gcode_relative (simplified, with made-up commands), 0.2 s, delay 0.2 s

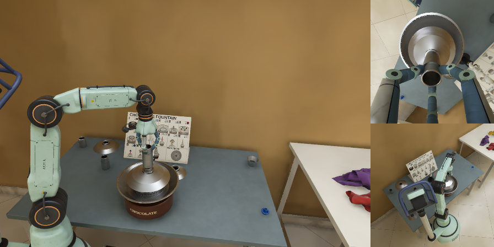R 242 -321 328, 0 0 -100, 100 2 0, 34, tips 0 -26 146, 21 12 146, -22 13 146. Base. Camera -596 -556 913, 88 7 -47, 10 -99 4

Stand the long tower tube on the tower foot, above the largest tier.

G91 G1 X-0.6 Y0.5 Z-4.4 A0.0 B0.0 C0.0 S19.0
